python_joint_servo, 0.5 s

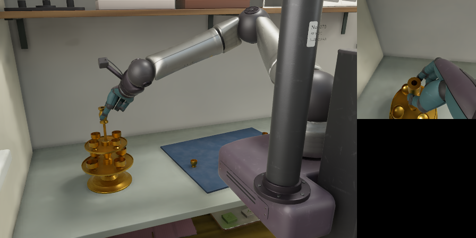R joints 9 68 73 101 53 -56 -44, 560 377 250, 17 55 -82, 97 -22 6, 12, tips 16 27 124, 15 64 125, 7 45 63, -10 43 56, -22 41 51. Torso joints 830. Base. Camera -417 456 569, 89 -31 -34, -33 -94 -1
arm.servo_j([0.162, 1.191, 1.274, 1.764, 0.923, -0.986, -0.764])
arm.gripper.move(0.012)
arm.move_thumb(0.016, 0.027, 0.124)
arm.move_index(0.015, 0.064, 0.125)
arm.move_middle(0.007, 0.045, 0.063)
arm.move_ring(-0.010, 0.043, 0.056)
arm.move_little(-0.022, 0.041, 0.051)
torso.move(0.830)
base.move(0.000, 0.000, 0.000)

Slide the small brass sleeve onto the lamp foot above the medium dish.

arm.servo_j([0.141, 1.271, 1.213, 1.761, 0.805, -0.983, -0.695])
arm.gripper.move(0.000)
arm.move_thumb(0.017, 0.042, 0.120)
arm.move_index(0.017, 0.048, 0.120)
arm.move_middle(0.006, 0.045, 0.064)
arm.move_ring(-0.011, 0.042, 0.056)
